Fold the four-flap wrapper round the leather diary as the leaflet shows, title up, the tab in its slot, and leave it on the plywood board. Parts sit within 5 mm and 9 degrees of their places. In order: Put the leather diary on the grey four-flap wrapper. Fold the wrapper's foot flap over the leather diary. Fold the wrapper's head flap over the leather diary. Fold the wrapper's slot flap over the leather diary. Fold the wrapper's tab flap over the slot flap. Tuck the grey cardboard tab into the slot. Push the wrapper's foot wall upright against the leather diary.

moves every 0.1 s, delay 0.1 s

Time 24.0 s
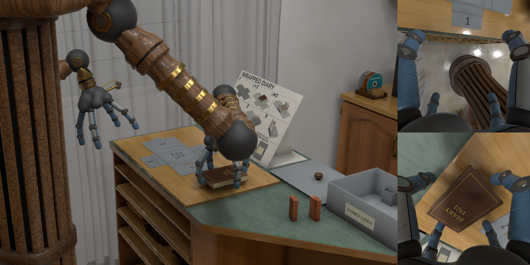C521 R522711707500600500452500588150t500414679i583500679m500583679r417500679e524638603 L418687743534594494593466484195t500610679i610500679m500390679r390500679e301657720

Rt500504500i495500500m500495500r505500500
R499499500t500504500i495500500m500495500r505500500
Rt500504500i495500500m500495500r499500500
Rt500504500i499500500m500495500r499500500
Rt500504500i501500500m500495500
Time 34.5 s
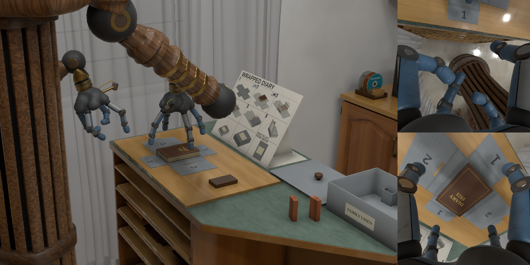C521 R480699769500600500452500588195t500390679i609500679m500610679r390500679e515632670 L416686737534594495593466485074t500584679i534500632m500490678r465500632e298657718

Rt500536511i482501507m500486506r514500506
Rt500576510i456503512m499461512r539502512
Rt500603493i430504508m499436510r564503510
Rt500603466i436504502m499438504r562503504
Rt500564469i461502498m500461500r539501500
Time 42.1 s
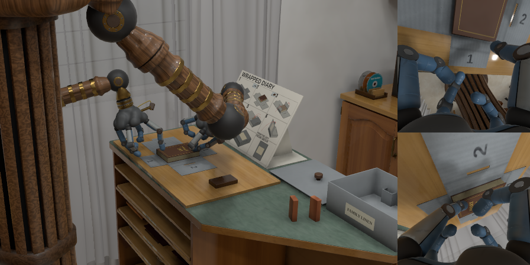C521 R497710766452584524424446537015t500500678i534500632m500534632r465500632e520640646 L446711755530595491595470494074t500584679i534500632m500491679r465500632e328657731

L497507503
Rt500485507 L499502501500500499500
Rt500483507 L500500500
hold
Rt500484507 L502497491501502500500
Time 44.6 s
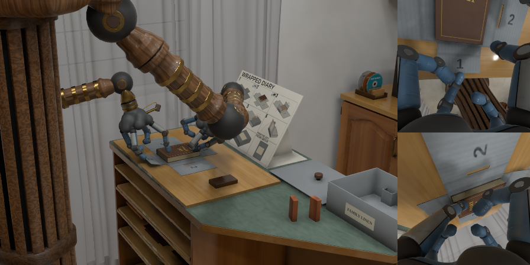C521 R497710766452584524424446537014t500501678i534500632m500534632r465500632e520640646 L452710750528596490595471487077t500584679i534500632m499488681r465500632e331657732

Rt500484507 L511492506494500511500m507507495e532474535
L511494506495500509500m509510494
L510496506495500508500m510513492
L507496504496500506500m510511494
L492497501500500500500m507506498
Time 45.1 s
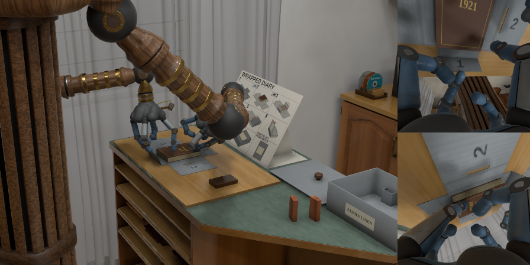C521 R497710766452584524424446537014t500501678i534500632m500534632r465500632e520640646 L457706753508598480599489490068t500584679i534500632m504497674r465500632e347645749

L477496499504500493500m500499502
L472502498506498489500m492492506
Rt500483508 L476511500505496489500m490487507
L481517503504496489500m494492504
L488519507505495488500m499498500
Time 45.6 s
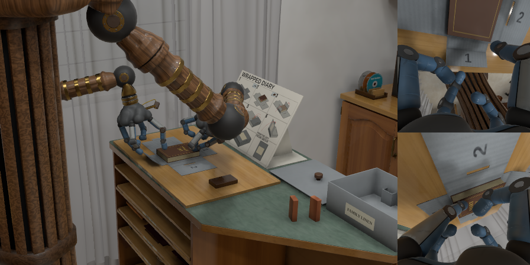C521 R497710766452584524424446537015t500500679i534500632m500534632r465500632e520640646 L447709754524596487597475492075t500584679i534500632m499490680r465500632e332652741

Rt500483507 L493517508505495489500m501501499e473513474
L497509504503497494500e486504489
Rt500483507 Lm501500500
Rt500484507
Rt500485507 L499500499
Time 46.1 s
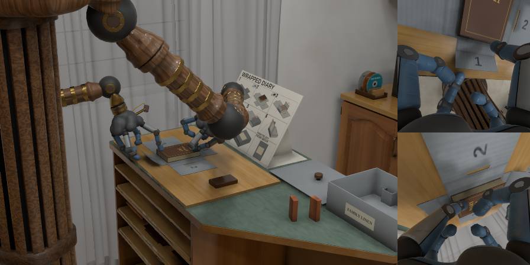C521 R497710766452584524424446537015t500500678i534500632m500534632r465500632e520640646 L445714757537593494593463496075t500584679i534500632m500490679r465500632e320657730

L501500502499498500500
Rt500486507 L506500511496492500500
L511499517493487500500
Rt500487507 L513496514492485500500
Rt500488507 L512491510493485500500
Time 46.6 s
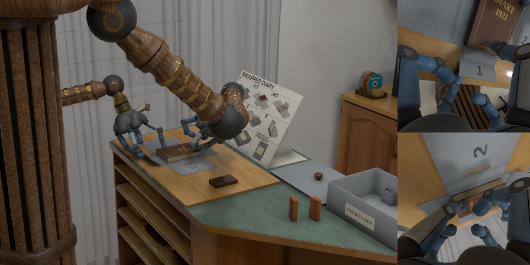C521 R497710766452584524424446537014t500500678i534500632m500534632r465500632e520640646 L448714762537593492593464512075t500584679i534500632m500490679r465500632e324657731

Rt500486507 L510485507493485500500
Rt500485507 L510482508492485501500m500501499
Rt500484507 L513484510491485501500m501503498
Rt500484507 L516487511491486502500m501505497
Rt500483507 L518491513491486502500m501506497
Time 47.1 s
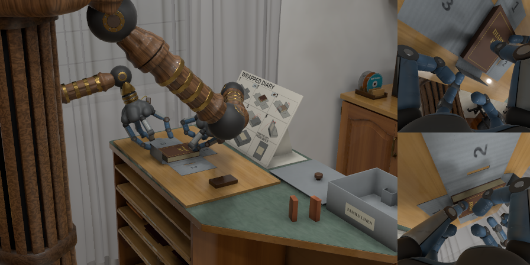C521 R497710766452584524424446537014t500501678i534500632m500534632r465500632e520640646 L456707767538592488585471543076t500584679i534500632m500489679r465500632e332656735

Rt500485507 L519495513490486502500m500506497
Rt500485507 L517500511489486502500m500505498
L515504510490486502500m499502500
L510506508490487503500m499498502
L506507506489487503500m499494503
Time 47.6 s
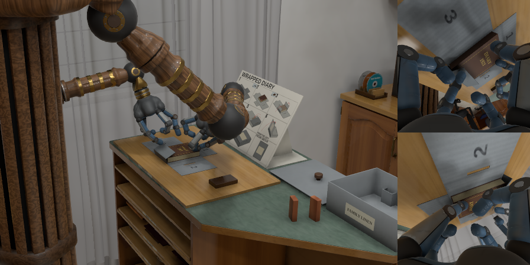C521 R497710766452584524424446537014t500501678i534500632m500534632r465500632e520640646 L465706773536591479571487569070t500584679i534500632m500494677r465500632e344650743

L503506504489487503500m500490504
R499502499 L499506501488488503500m500490504
R501496500 L495507499488488504500m501490503
R504490504 L494506498490489504500m502495501
R510491510 L496504498494494502500m504497501
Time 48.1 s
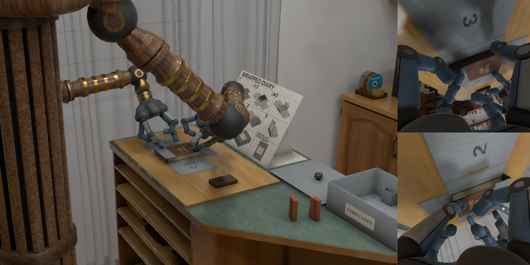C521 R498709766452584524424447537020t500495681i534500632m500534632r465500632e520640646 L466709774536587467553510584077t500584679i534500632m498488679r465500632e350648744

R516494516 Lm506499501
R522496522t500495502 Lm507504500
R525498526t500504498 Lm508507499
R525501527t500512495 Lm509506498
R523505526t500513494 Lm509506498
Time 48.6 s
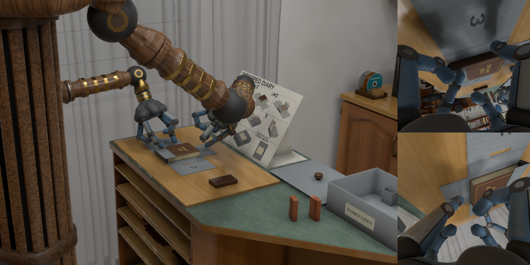C521 R509707778452585523424447537026t500489684i534500632m500534632r465500632e522632658 L465709774536586465550514586074t500584679i534500632m499491679r465500632e350648744

R519507523 Lm509505498
R513507517 Lm509503498
R506503508 Lm509501498
L498504500m510496500
R500499499 Lm510495500
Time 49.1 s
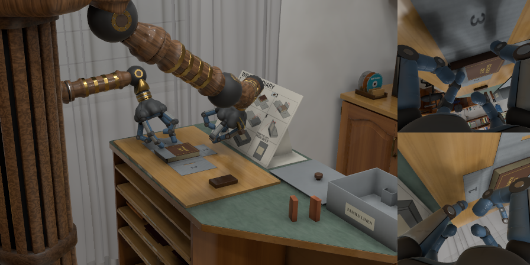C521 R517710787452585523424447537015t500499679i534500632m500534632r465500632e519625674 L465709774537586465550514586074t500584679i534500632m500491679r465500632e350648744

hold
hold
Lm509498502
Lm508502500
R497498499 Lm508506499
Lm507506498
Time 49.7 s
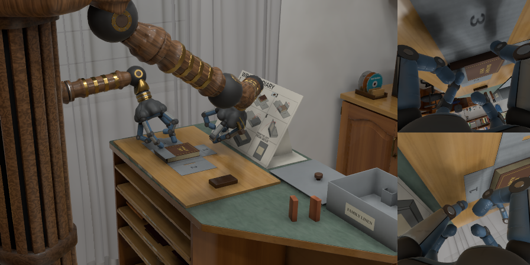C521 R517710787452585523424447537015t500499679i534500632m500534632r465500632e519625673 L465709774537586465550514586075t500584679i534500632m500490679r465500632e350648744

R498499500 Lm507506498
Lm507505499
Lm507503499
Lm507501499
R498503499500499500500 Lm507498499
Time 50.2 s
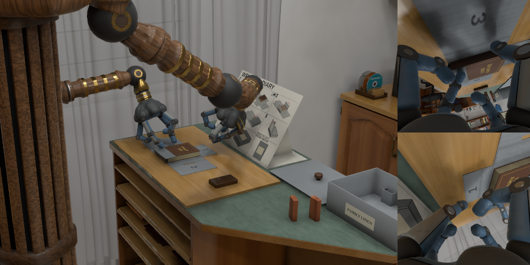C521 R517710787452585523424447537015t500499679i534500632m500534632r465500632e519625673 L465709773537586465550514586073t500584679i534500632m500492679r465500632e350648744

R497510498 Lm507494501
R496513498e496498510 Lm507494501
R496511498e496498509 Lm507494501
R498506498500500500500e495500507
R497503497e496500505 Lm508498502
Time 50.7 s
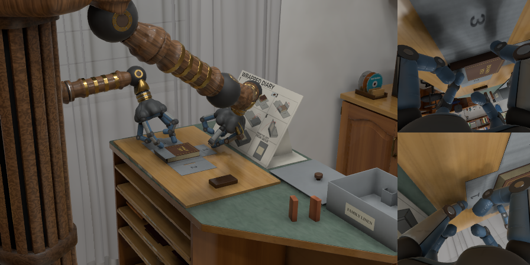C521 R516715787452585523424447537015t500499679i534500632m500534632r465500632e518625675 L465710774537586465550514586076t500584679i534500632m500488678r465500632e350648744

R496500497 Lm507505499
R495499498 Lm507507499
R495499498
R496500497 Lm507506499
R496500497 Lm507504499
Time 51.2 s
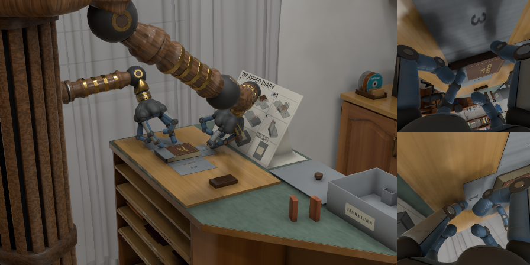C521 R515715786452585523424447537015t500499679i534500632m500534632r465500632e518626674 L465709773537586465550514586073t500584679i534500632m500492679r465500632e350648744

R495500498t500501500 Lm508502499
R495499498 Lm508500498
R495497498 Lm508496500
R495495497t500500499 Lm508495500
R495492497t500500499 Lm507496500
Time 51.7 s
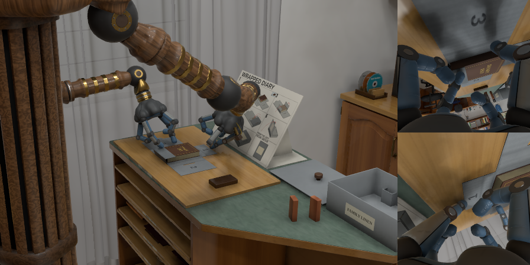C521 R514715786452585523424447537017t500498680i534500632m500534632r465500632e518627673 L465710774536586465550514586075t500584679i534500632m500490678r465500632e350648744

R492488496t500503498 Lm507497501
R488484494t500504498 Lm507499502
R483485491 Lm506506499
R479488490t500506497
R491492494 Lm504506499
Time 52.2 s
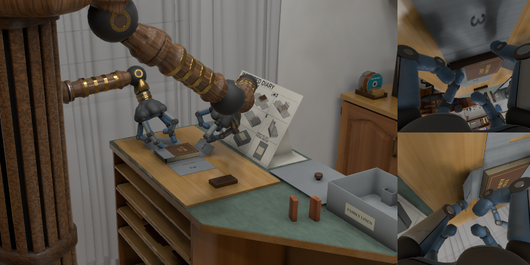C521 R510708783453585523423447537015t500500679i534500632m500534632r465500632e521628667 L465709774536586465550514586075t500584679i534500632m501490679r465500632e350648744

R509496500 Lm504506499
R521504502 Lm503504499
R522514501t500499500 Lm504502499
R515520497t500498501 Lm505499499
R506519493 Lm506494501
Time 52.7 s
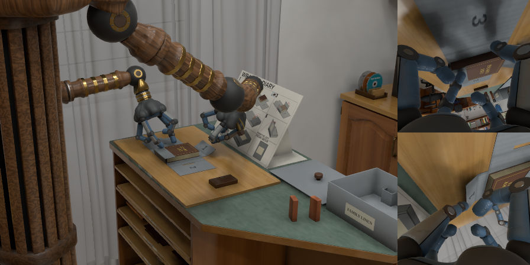C521 R517710783451584522424446537013t500502677i534500632m500534632r465500632e521627669 L465709774536586465550514586073t500584679i534500632m499492679r465500632e350648744

R501514493e498501502 Lm507493501
Lm508494501
Lm509495501
Lm509497502
R498499499 Lm508502500
R492500495 Lm507507499
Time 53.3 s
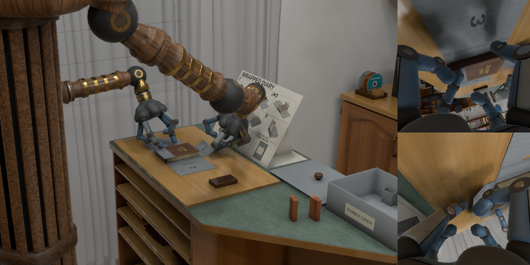C521 R519715781452585523424447537014t500500678i534500632m500534632r465500632e520628669 L465710774537586465550514586076t500584679i534500632m500489678r465500632e350649744

R484500490500501500500
R481497489500502500500 Lm507506498
R484493491 Lm506504499
R487489493 Lm506502499
R488485494 Lm506500500
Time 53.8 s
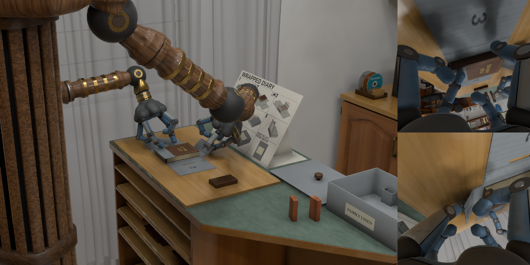C521 R512714777453585524424447538015t500500679i534500632m500534632r465500632e521633660 L465709773536586465550514586072t500584679i534500632m500492678r465500632e350649744

R485482493 Lm505498500
R483482491 Lm505497500
R480487489e502503489 Lm506496500
R478492488
R479497489
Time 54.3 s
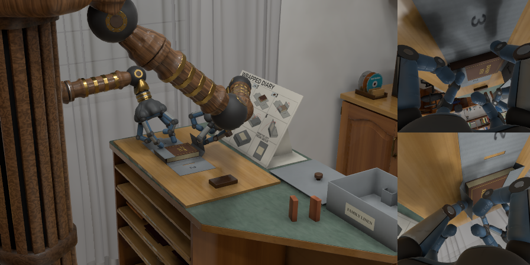C521 R504706772453585524424447538015t500499679i534500632m500534632r465500632e522635652 L465710774537586465550514586075t500584679i534500632m500490678r465500632e350648744

R482501491 Lm506498502
R487504493 L497502500504503497500m506503500
R490506495 L496501500509508492500m506507499
R493507497 L496501500510511489500
R496507498 L497502500509513489500m508506499
